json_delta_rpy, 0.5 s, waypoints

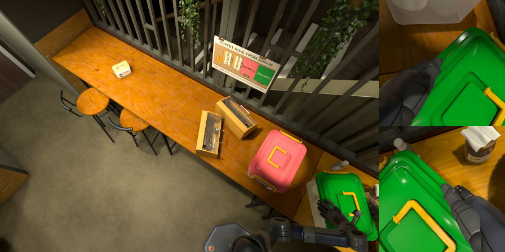R 608 -252 218, -24 76 -61, 68 -32 -66, 31, tips 55 104 74, 26 146 93, 4 154 101, -18 144 98, -40 123 84. L 551 -179 212, 65 -48 -59, -4 -79 61, 31, tips 55 -104 74, 26 -147 93, 5 -153 102, -17 -145 97, -40 -124 84. Base. Camera 84 435 1391, 32 27 -91, 58 -81 -4

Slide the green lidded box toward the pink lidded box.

{"right": {"position": {"x": -2.8, "y": 74.0, "z": 0.4}, "rotation": {"roll": 0.9, "pitch": 0.5, "yaw": -17.5}, "grip": 0.16, "thumb": {"thumb_x": 0.0, "thumb_y": 0.3, "thumb_z": 0.1}, "index": {"index_x": 1.4, "index_y": -11.2, "index_z": 12.4}, "middle": {"middle_x": 0.5, "middle_y": -1.3, "middle_z": 1.3}, "ring": {"ring_x": -0.7, "ring_y": 0.8, "ring_z": -0.2}, "little": {"little_x": 1.0, "little_y": -4.0, "little_z": 5.0}}, "left": {"position": {"x": 25.0, "y": 73.5, "z": 2.1}, "rotation": {"roll": -0.9, "pitch": -0.8, "yaw": -19.6}, "grip": 0.17, "thumb": {"thumb_x": 0.4, "thumb_y": 0.3, "thumb_z": 0.6}, "index": {"index_x": 2.0, "index_y": 9.1, "index_z": 8.0}, "middle": {"middle_x": -0.1, "middle_y": 0.5, "middle_z": 0.7}, "ring": {"ring_x": 0.2, "ring_y": 0.3, "ring_z": 0.4}, "little": {"little_x": 0.5, "little_y": 2.0, "little_z": 2.6}}, "base": {"forward": 0.0, "left": 0.1, "turn_left": 0.0}}
